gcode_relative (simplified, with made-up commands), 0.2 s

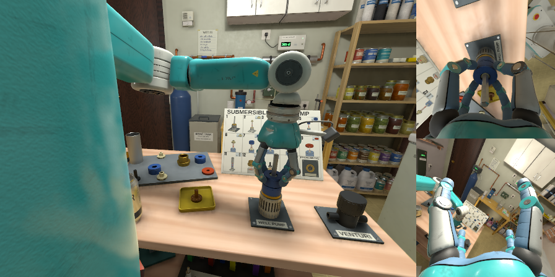R 370 14 599, 31 95 -7, 91 -32 -25, 126, tips 0 -73 123, 72 0 123, 0 72 123, -72 0 123. L 423 302 107, 0 1 -100, -13 -99 -1, 42, tips 0 27 123, 28 0 123, 0 -28 123, -27 0 123. Base. Head 60 19. Camera 124 80 311, 48 82 -33, 86 -51 0

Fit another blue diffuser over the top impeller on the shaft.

T2 G91 G1 X-0.6 Y-0.4 Z-0.7 A0.0 B0.0 C0.0 S45.9
